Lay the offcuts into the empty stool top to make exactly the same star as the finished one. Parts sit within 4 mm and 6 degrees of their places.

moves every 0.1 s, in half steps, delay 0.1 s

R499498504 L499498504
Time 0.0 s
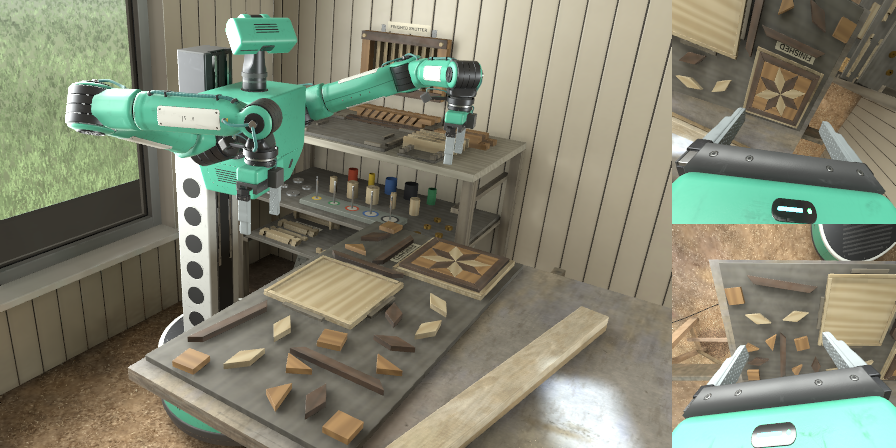C523 R467627541501600500539500592110e376577566 L584616643500600500539500592110e560577731

R499494504 L499494504
R499484502e503488497 L499486504e499490496
R497472501e503474497 L497472501e499476496
R497460503e503462497 L499460502e499462496
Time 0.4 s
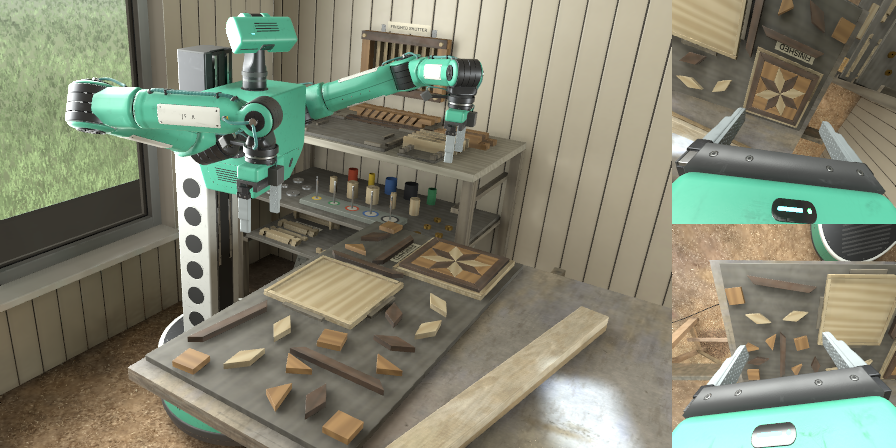C523 R467624541501600500539500592110e376574566 L584613642500600500539500592110e560574731

R499452504e503458497 L499452504e497458495
R499442502e505456497 L499444504e496456492
R499448502e505458497 L499448504e498458493
R499452504e503458497 L497454501e499458496
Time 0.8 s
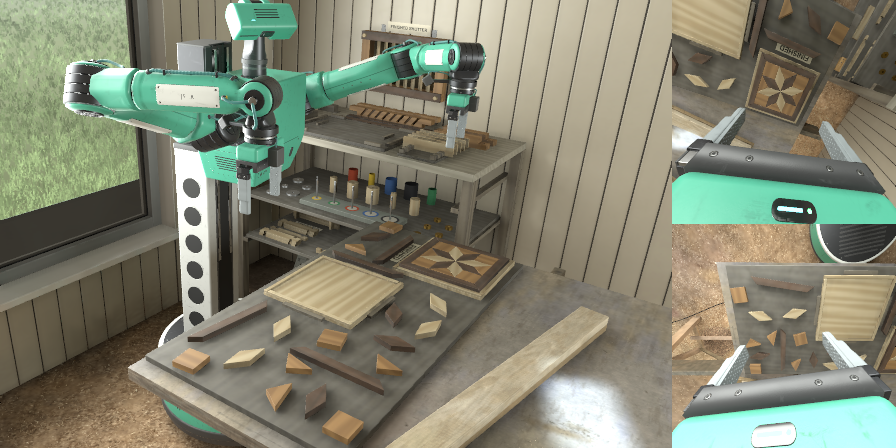C523 R467613541501600500540500592110e376564566 L584602643500600500539500592110e560564731

R499456504e503458497 L497456501e499460496
R499452502e503456499 L499454504e499458496
R497454503e503458497 L499454504e499460496
R497456503e503458497 L499456504e499460496
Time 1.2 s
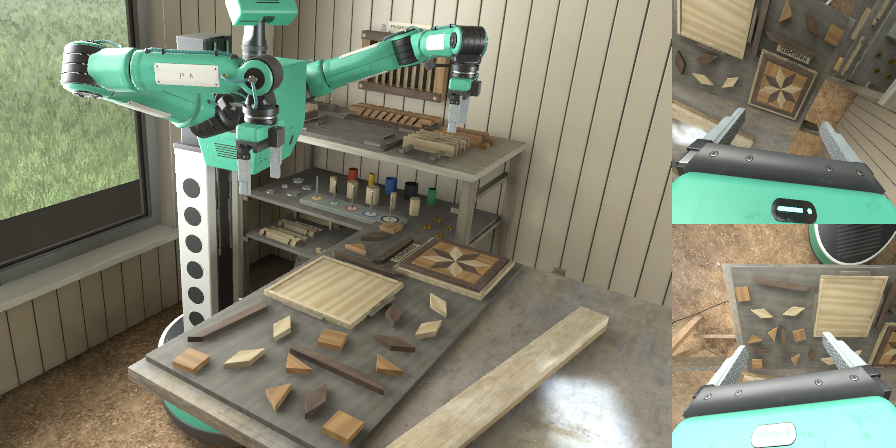C523 R467603541501600500539500592110e376555566 L584593643500600500539500592110e560555731

R499454504e505458497 L499454504e500458494
R499454504e505458497 L499454504e497458495
R499458504e503462497 L499458502e500462494
R499456504e503460497 L499458502e500462494
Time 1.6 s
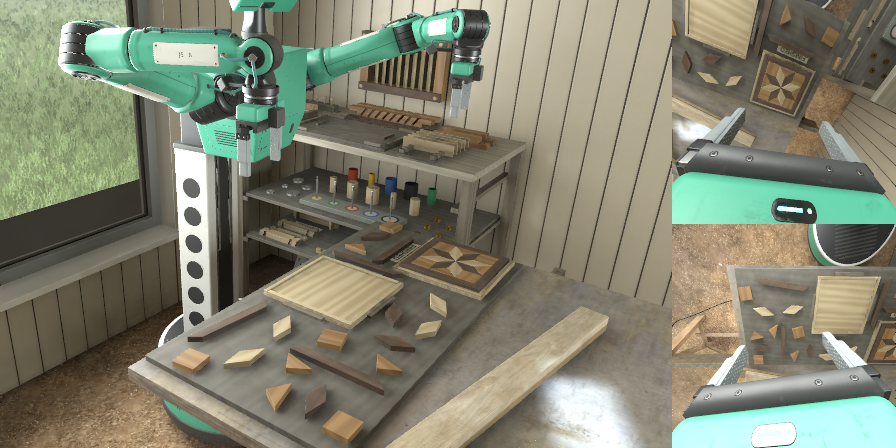C523 R467594541501600500539500592110e376546566 L584584643500600500539500592110e560545731

R499454502e505458497 L499456504e499458496
R497458501e505460497 L497460503e499460496
R497470503e503464497 L497470503e503468497
R499484504 L499484504e501480496
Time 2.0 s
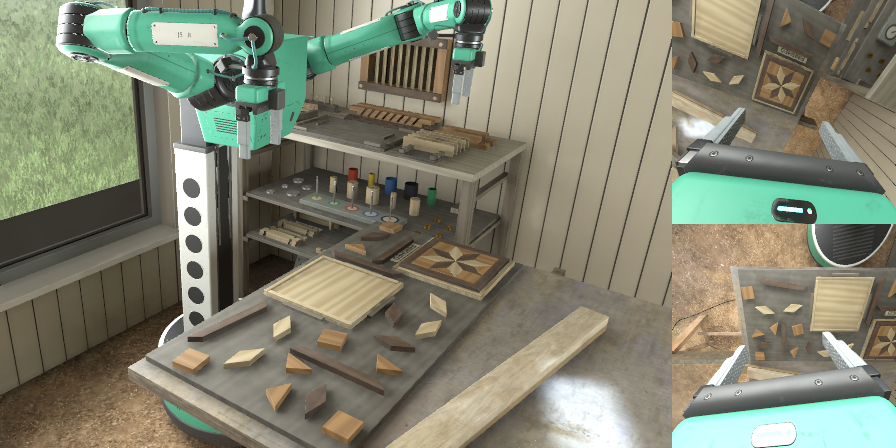C523 R467586541501600500539500592110e376537566 L584576642500600500539500592110e560537731

Le499496496
hold
hold
hold
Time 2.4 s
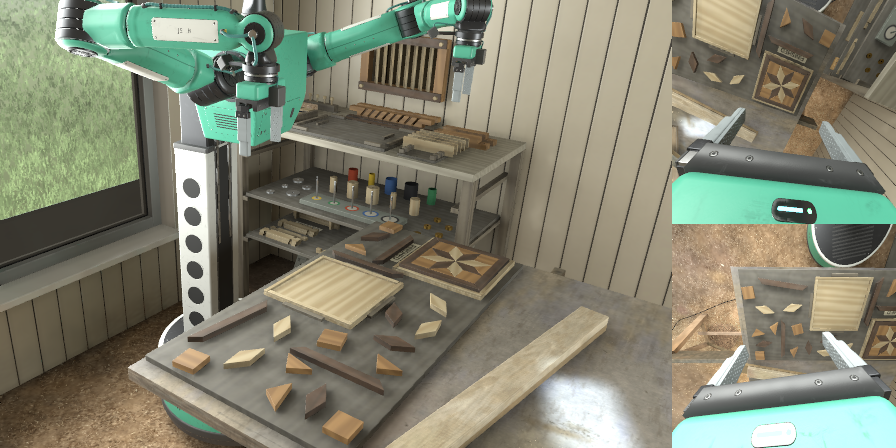C523 R467586541501600500539500592110e376536566 L584576642500600500539500592110e560536731

hold
B501496498
B502487494
B504475488
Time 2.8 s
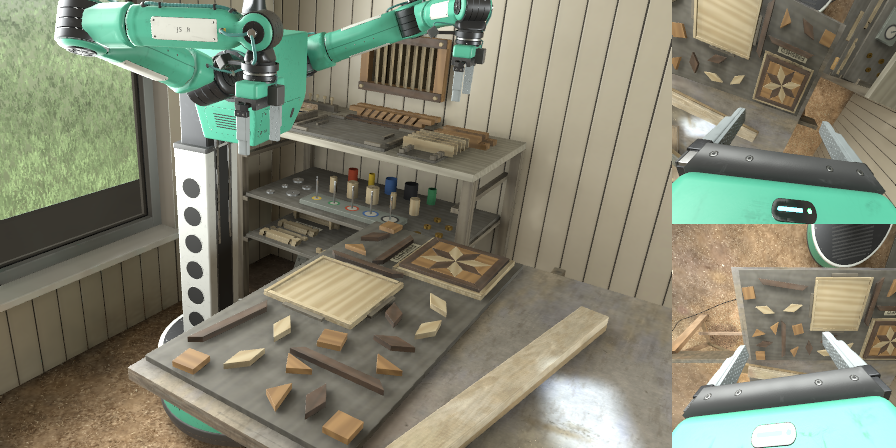C523 R465585540501600499540500592110e375536564 L584575640500600500540500592110e560536728

B506463482
B508452477
B509445474
B510442472
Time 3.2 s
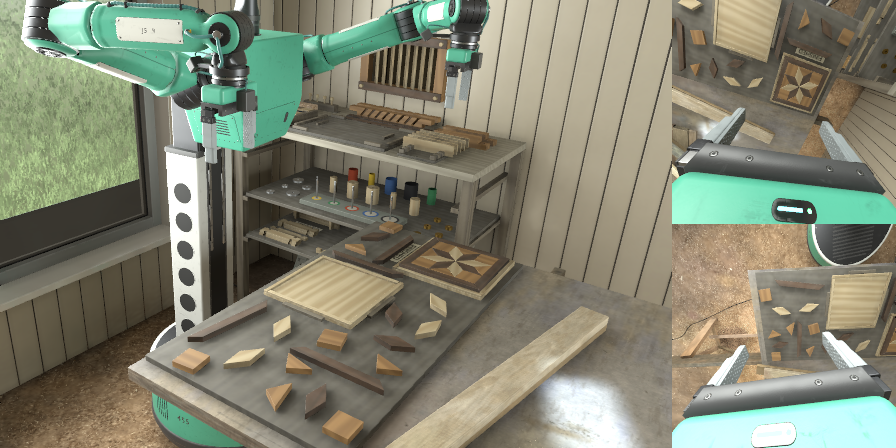C523 R449586518501600500546500589110e361536549 L574575611500600500545500589110e556536701

B510441471
B509443473
B508449476
B507457479
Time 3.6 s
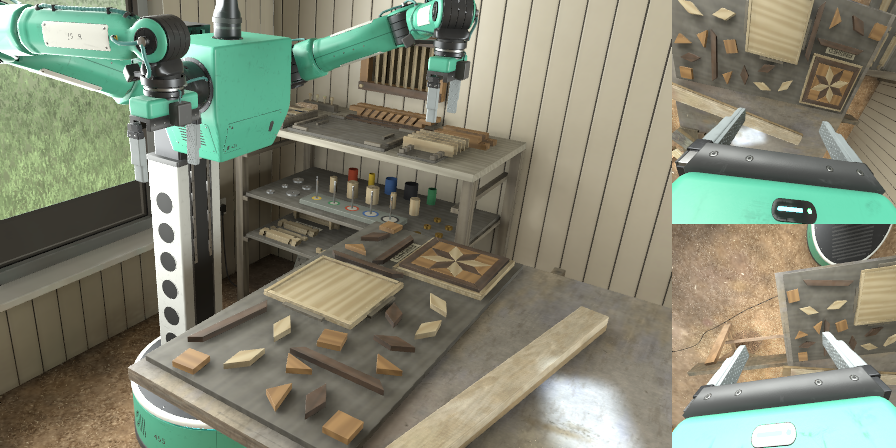C523 R427586493501600500553500585110e342536532 L559575576501600500552499585110e548536668

B506467483
B503480489
B501492496
hold
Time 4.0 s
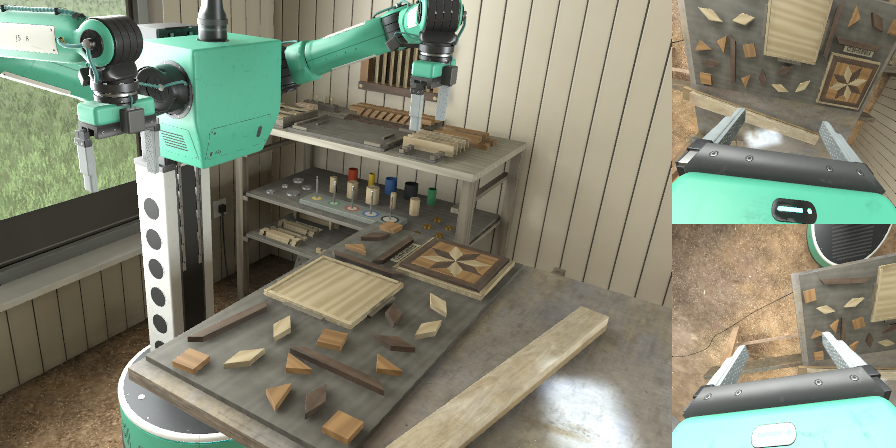C523 R417586484501600500556499583110e333536526 L551575562501600500555499583110e545536655

hold
hold
hold
hold
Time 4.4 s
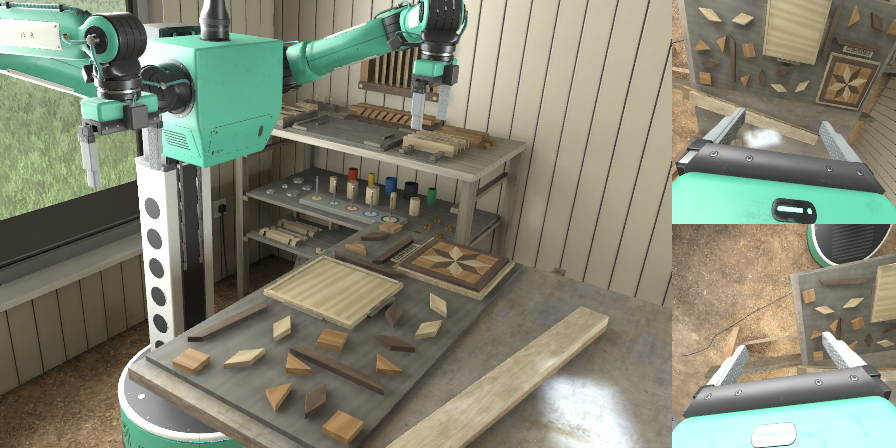C523 R418586485501600500556500583110e333536526 L552575563500600500555500583110e544536655

hold
hold
hold
hold
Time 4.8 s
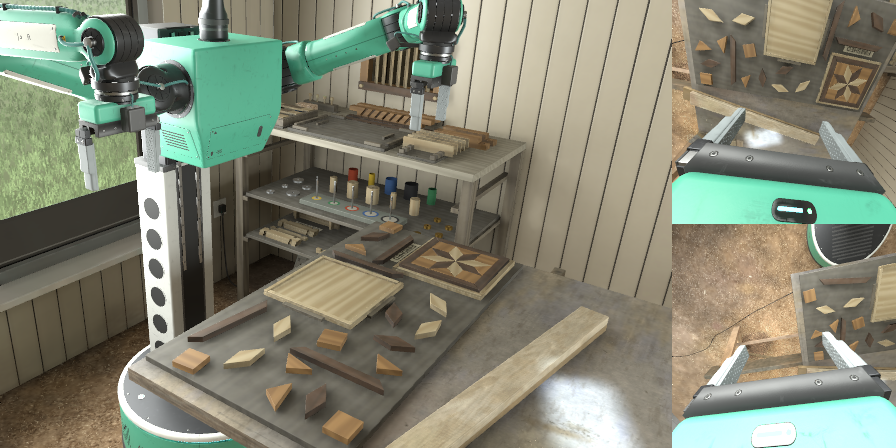C523 R418586485501600500556500583110e333536525 L552575563500600500555500583110e545536655

hold
R498502499501502498500
R501510498501504496500
R504520495502510494500e501526485
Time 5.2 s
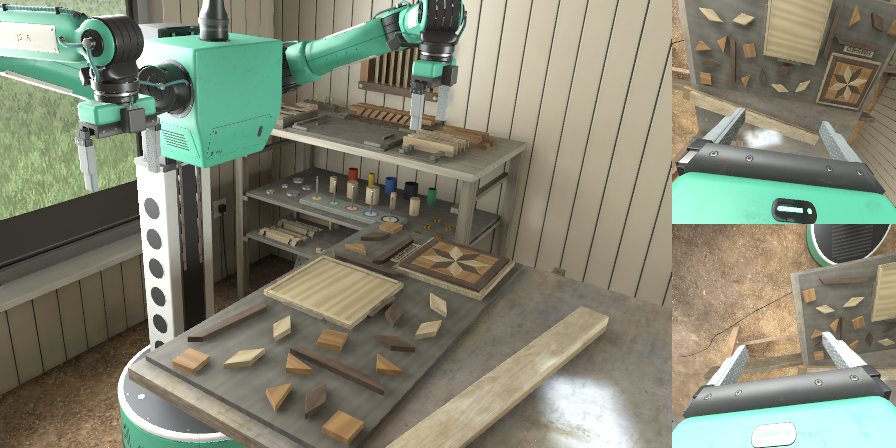C523 R418587484502600500557499582110e333537525 L552575563500600500555500583110e544536655

R505530491504514493500e500540481
R509544486505518491500e501550477
R516556484506522489500e503562473
R524566485508524488500e506572468
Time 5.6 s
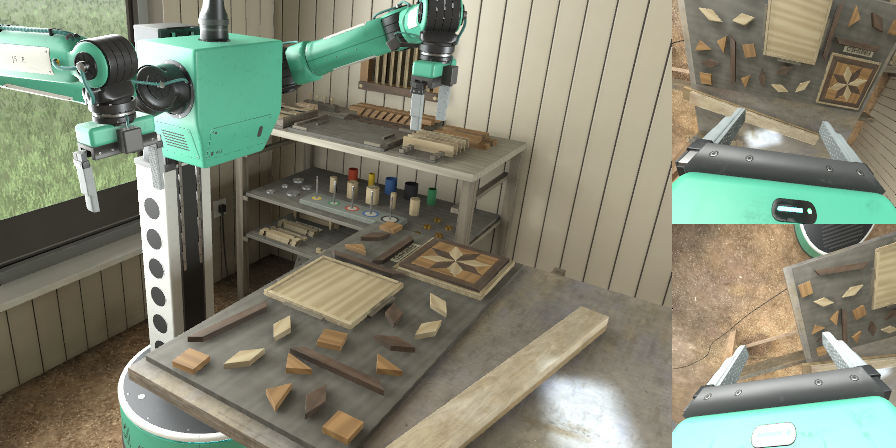C523 R420596481509600503567492574110e332546521 L552575563500600500555500583110e544536655

R534576486511526487500e514582465
R548586489513528487500e523586461
R563594494513530487500e533598458
R577596502514528490500e544600458
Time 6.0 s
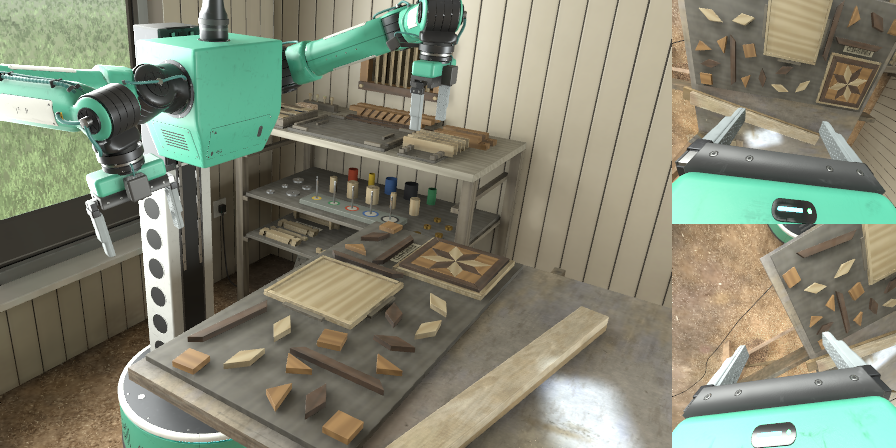C523 R430615477519598510579478557110e336564514 L552575563500600500555500583110e544536655

R591596511514526490500e556596458
R602598521513522492500e569590458
R606598529511510497500e580584461
R606600537508496501500e597580463
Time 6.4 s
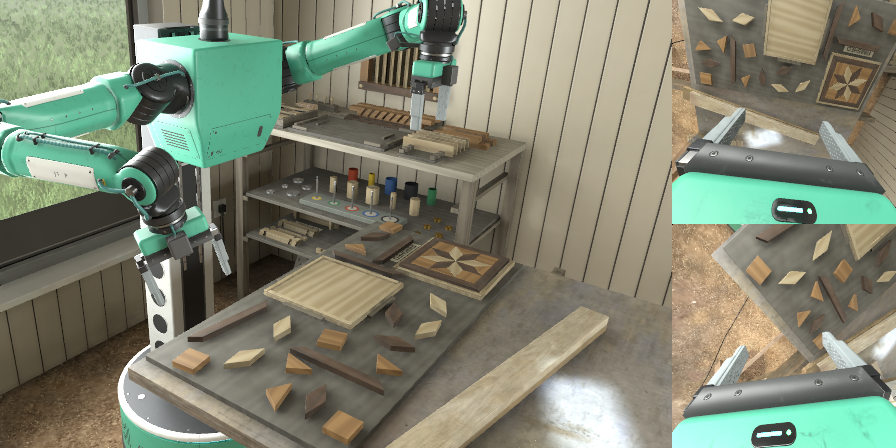C523 R452636481526595517585469542110e350583506 L552575563501600500555500583110e545536655

R603606545504486506500e601570468
R601600552500480506500e610560473
R602586555496478507500e614550479
R599576558493476508500e617538484
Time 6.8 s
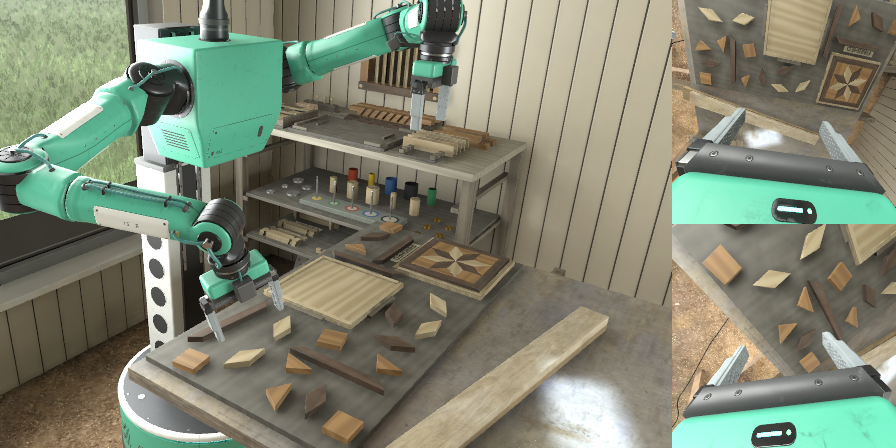C523 R474658491519596522580473553110e373596500 L552575563501600500555500583110e545536655

R594566559491476509500e618524489
R587554554487476508500e616514494
R580546550485476508500e608508500
R570534544485476508500e600500504
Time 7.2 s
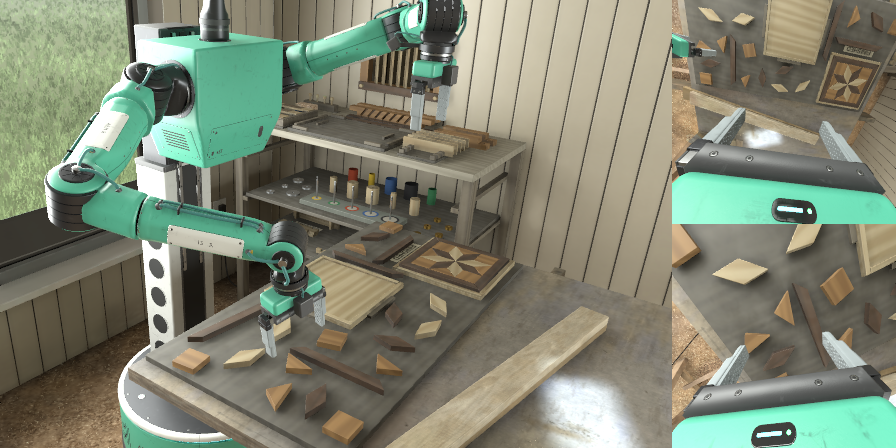C523 R494671502508598516571483568110e397599499 L552575563500600500555500583110e544536655

R563526538484478505500e592496508
R555520531484480505500e585492509
R544514525486484504500e568492510
R536508518487486502500e556494510
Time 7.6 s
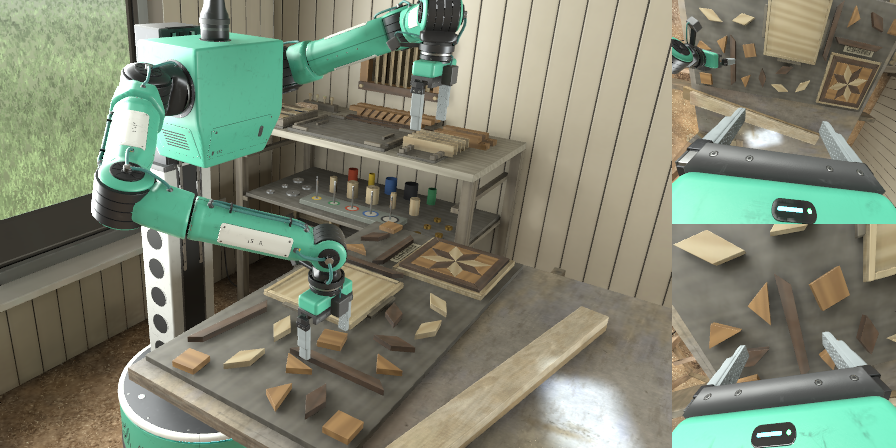C523 R506677509502600505560494580110e414598500 L552575563500600500555500583110e544536655

R527504513489490503500e546492509
R520502511491492501500e535494508
R510498508
hold
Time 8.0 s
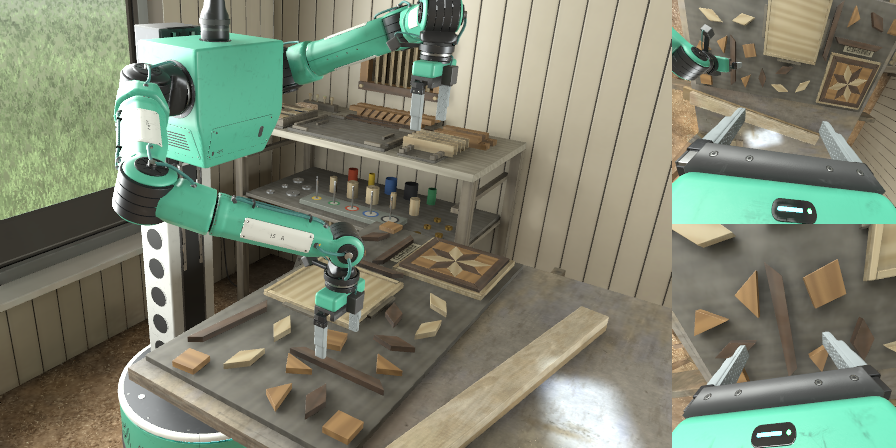C523 R510677511501600499556500583110e420596502 L552575563500600500555500583110e544536655

hold
R499498502
R499498502500500500460
R499516502500500500460
R501542503500500500460
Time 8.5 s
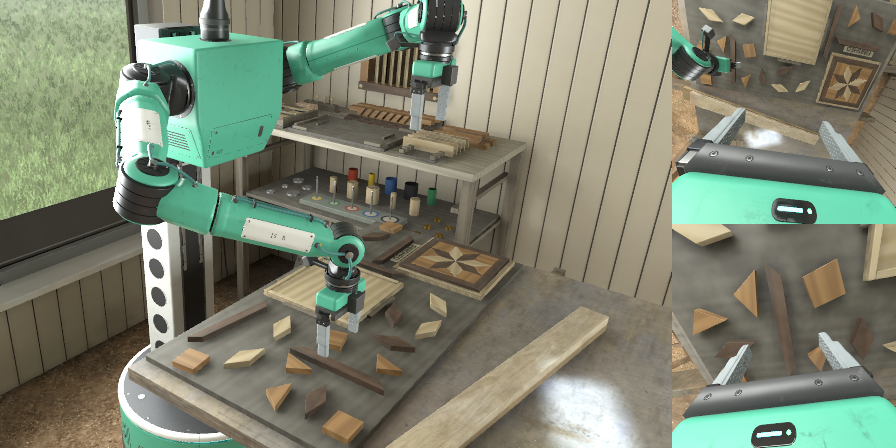C523 R510679511501600500556500583078e421597502 L552575563500600500555500583110e544536655

R502554501499500502460
R502548501500500500476
R499534502
R499518504
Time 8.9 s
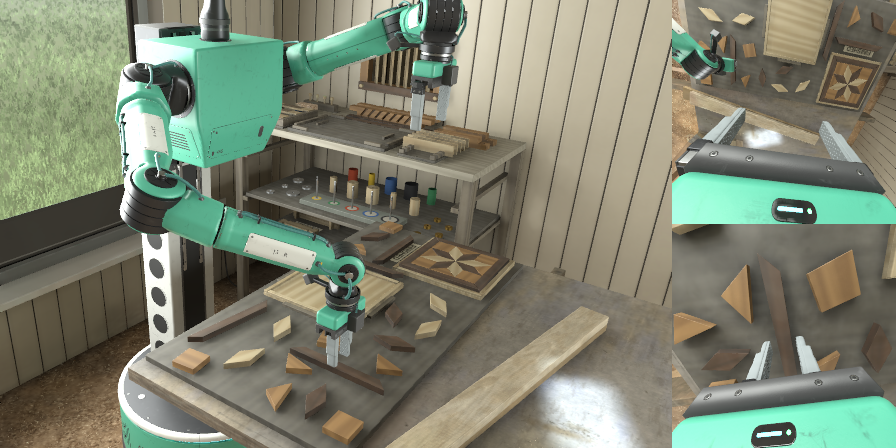C523 R511689511501600500556500583036e422602504 L552575563500600500555500583110e544536655

R499510504
R499512502
R499512502
hold
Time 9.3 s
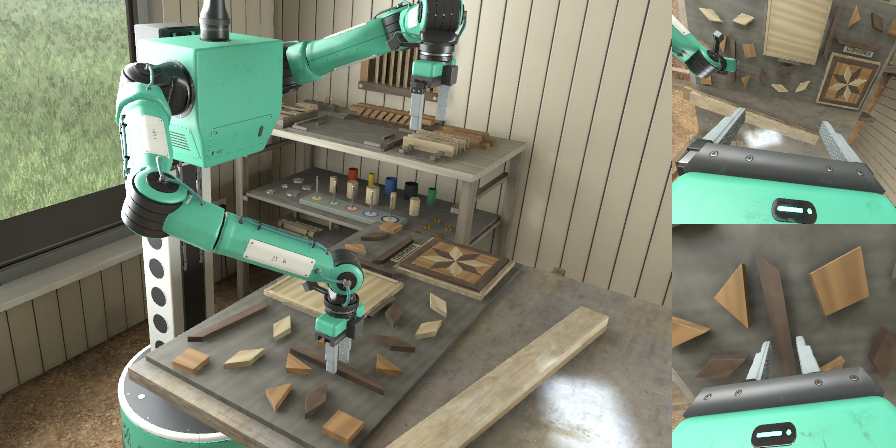C523 R511692511501600500556500583036e423604504 L552575563500600500555500583110e544536655

hold
R499496502500500500483
hold
hold
